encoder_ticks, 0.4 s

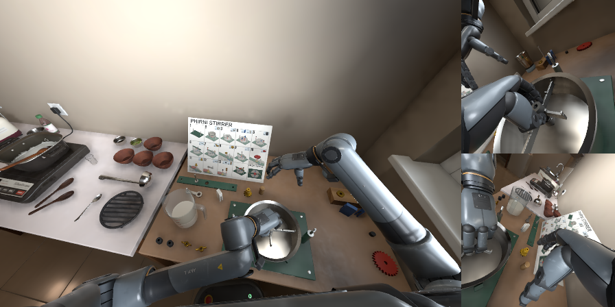R joints 1 49 -2 127 75 -81 -32, 459 -238 201, 1 1 -100, 42 91 1, 96, tips 17 -13 122, 29 106 123, 6 107 125, -18 107 121. L joints 14 21 -75 116 0 -51 30, 315 -166 90, 5 -22 -97, -51 83 -22, 21, tips 17 -32 123, 26 -69 124, 6 -69 124, -14 -43 56. Torso joints 702. Base. Head -4 46. Camera 131 -6 698, 69 -5 -72, -7 -100 0
2062,2604,2030,3492,2904,1124,1688,96,17,-13,122,29,106,123,6,107,125,-18,107,121,2204,2290,1197,3370,2044,1463,2387,21,17,-32,123,26,-69,124,6,-69,124,-14,-43,56,702,0,0,2048,2001,2571

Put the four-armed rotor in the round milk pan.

2061,2604,2029,3493,2904,1124,1688,96,17,-13,122,29,106,124,6,107,125,-18,107,121,2200,2293,1198,3368,2043,1474,2387,6,19,-48,117,25,-61,122,6,-59,120,-13,-43,56,702,0,0,2048,2000,2571
